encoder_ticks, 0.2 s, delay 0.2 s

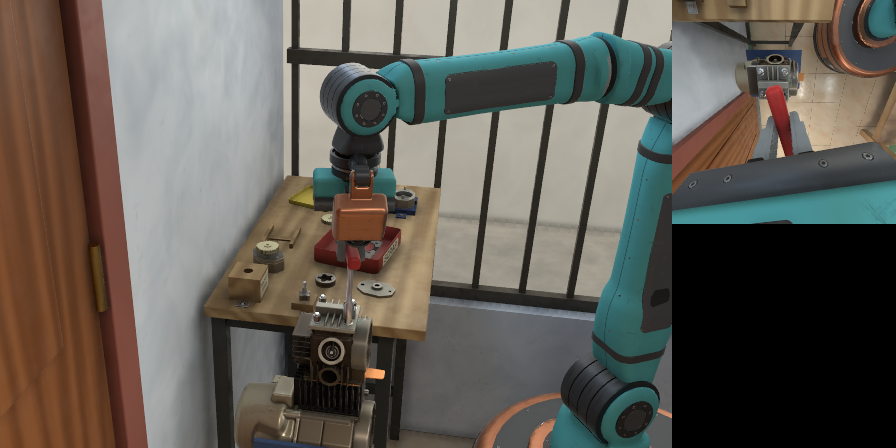R joints -20 -6 100 0 86 -74, 563 183 224, 1 0 -100, -100 -8 -1, 18. Base. Camera 590 1138 712, 0 -91 -42, -100 -1 3
1820,1977,3180,2048,3029,1201,18,0,0,2048

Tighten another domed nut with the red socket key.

1822,1975,3181,2051,3032,596,0,0,0,2048
